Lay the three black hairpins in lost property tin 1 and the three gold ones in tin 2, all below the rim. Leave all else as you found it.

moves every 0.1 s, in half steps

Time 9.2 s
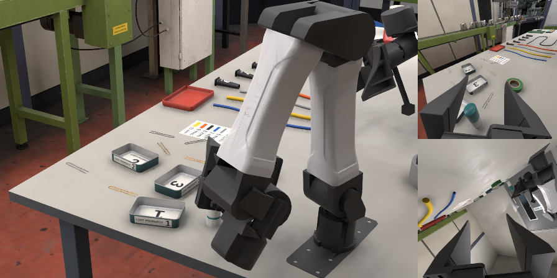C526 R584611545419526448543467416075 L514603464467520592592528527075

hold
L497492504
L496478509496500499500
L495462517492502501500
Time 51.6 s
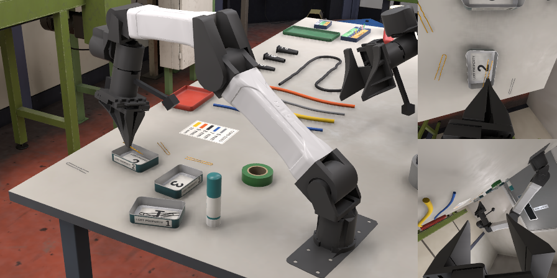C526 R584611545419526448544467416075 L463627511480597489430478432000

hold
hold
L504514499496502497500
L507524497495502493500
L507528497
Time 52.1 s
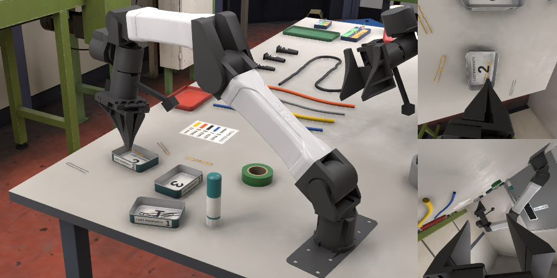C526 R584611545419526448544467416075 L463629510481597488430478432000

L504524501498502498500
L500520500
L504516501
L500508500
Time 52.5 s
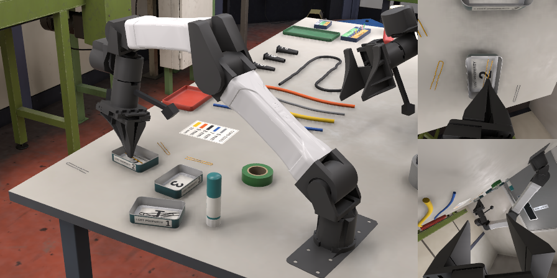C526 R584611545419526448543467416075 L464633510482598487429478433000

L502504502502502500514
hold
L501496504
hold
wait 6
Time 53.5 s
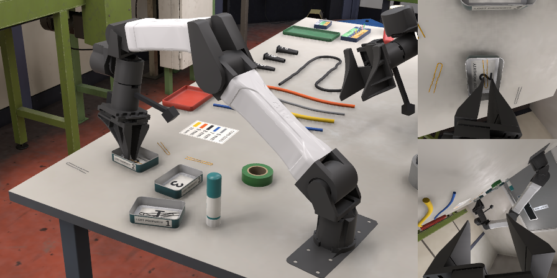C526 R584611545419526448544467416075 L464634510483598487429478433014

L504474509506502503500
L509454516509504504500
L512450523517508507500
L518462526521512510503
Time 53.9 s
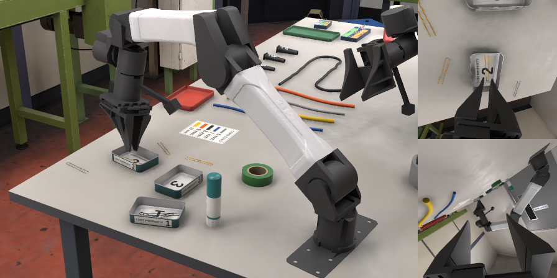C526 R584611545419526448544467416075 L465628513480598493428480433014

L534474527521520506500
L549486531518526499500
L562502540509532485500
L563514542496534475500
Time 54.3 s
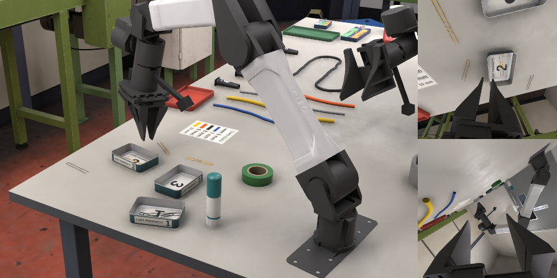C526 R584611545419526448544467416075 L472625517479598506420487442017

L550522536491526474500
L533526522491516480500
L518524511494510489500
L507516505
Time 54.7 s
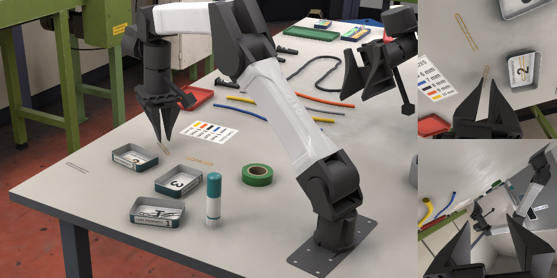C526 R584611545419526448543467416075 L481630524496600503410497456017

L501510504
hold
hold
hold
L506514503498500498500
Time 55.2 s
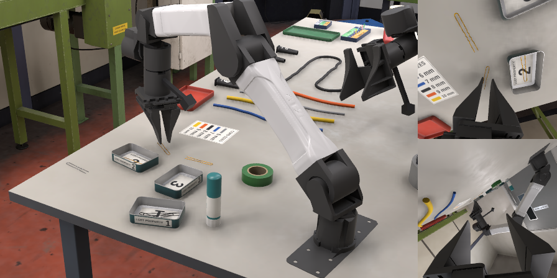C526 R584611545419526448543467416075 L481631524496600503410497456017

L507524505497500495500
L506526503
L502522500499500496500
L504522501499500496500
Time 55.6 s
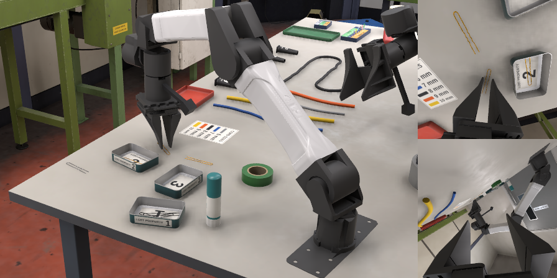C526 R584611545419526448543467416075 L481634524498600501410498456017

L508528499497502495500
L507532497495502495500
L507534495
L509536496495500493483
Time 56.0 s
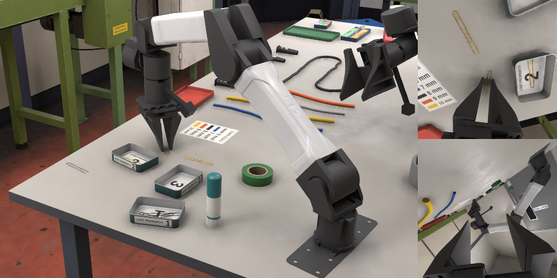C526 R584611545419526448544467416075 L482636524498600501410499456017

hold
hold
hold
hold
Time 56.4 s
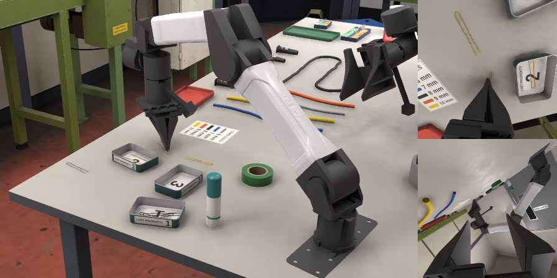C526 R584611545419526448544467416075 L482636524499600501410500456000

hold
L497494493502496502500
L488454488508490510500
L474436475518478515500
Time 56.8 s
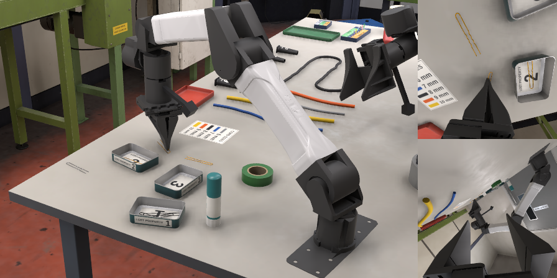C526 R584611545419526448544467416075 L482634523498600502411499454000

L456436463523466520500
L440452452518456515500
L438472450507454505500
L453494457495462493500
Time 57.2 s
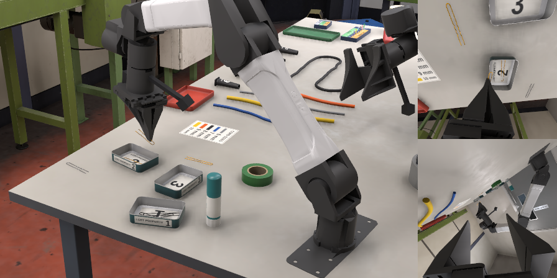C526 R584611544419526448544467416075 L472625514487599510427498431000

L472502466489474484500
L485512473489482482500
L495518481490488486500
L500518488492494490500
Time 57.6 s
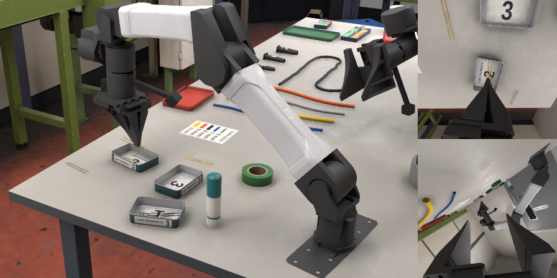C526 R584611545419526448543467416075 L468626509496600502437499422000

L499512494
L498508498
L500504498500498498500
hold
